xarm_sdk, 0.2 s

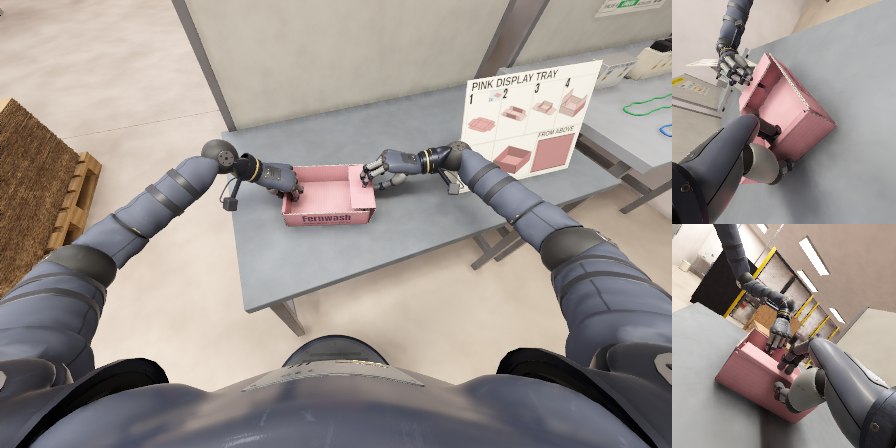R 557 -109 71, 1 63 -78, -1 78 63, 19, tips 16 34 121, 23 68 124, 6 69 122, -9 40 61, -21 40 55. L 559 124 26, 29 -6 -96, 1 100 -5, 4, tips 15 -35 124, 23 -54 123, 6 -54 123, -10 -44 55, -22 -42 51. Base. Camera 117 -2 553, 55 -1 -84, -2 -100 0
right.set_servo_cartesian([556.6, -109.3, 71.2, 140.8, 0.8, -179.8])
right.set_gripper_position(169)
right.move_thumb(15.9, 34.4, 121.0)
right.move_index(22.9, 68.2, 124.0)
right.move_middle(6.3, 68.7, 122.4)
right.move_ring(-9.4, 40.4, 61.4)
right.move_little(-20.7, 39.9, 55.1)
left.set_servo_cartesian([558.7, 123.5, 25.8, -176.8, 16.6, -179.8])
left.set_gripper_position(33)
left.move_thumb(14.7, -35.4, 123.9)
left.move_index(23.0, -54.2, 123.4)
left.move_middle(6.4, -54.0, 123.1)
left.move_ring(-10.1, -43.8, 54.9)
left.move_little(-22.1, -41.8, 50.6)
base.move(0.0, 0.0, 0.0)

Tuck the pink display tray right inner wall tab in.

right.set_servo_cartesian([558.6, -94.3, 66.1, 142.5, 3.4, -179.8])
right.set_gripper_position(242)
right.move_thumb(15.9, 29.3, 122.0)
right.move_index(22.8, 73.1, 125.1)
right.move_middle(6.3, 74.6, 123.5)
right.move_ring(-9.5, 40.4, 62.4)
right.move_little(-20.3, 39.5, 55.8)
left.set_servo_cartesian([558.3, 122.5, 14.7, -176.9, 15.1, -179.6])
left.set_gripper_position(4)
left.move_thumb(18.7, -66.2, 109.8)
left.move_index(21.5, -46.0, 120.1)
left.move_middle(5.5, -44.7, 118.8)
left.move_ring(-9.9, -43.2, 56.3)
left.move_little(-22.5, -41.9, 50.9)
